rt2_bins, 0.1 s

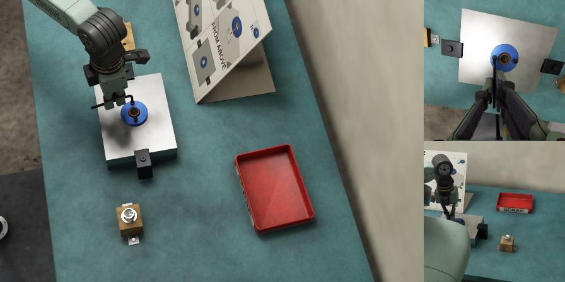R 558 27 119, 0 0 -100, 17 -98 0, 4. Base. Camera 552 -738 1443, 13 42 -90, 98 -21 4

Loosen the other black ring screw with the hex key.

0 128 129 128 128 128 127 255 128 128 128
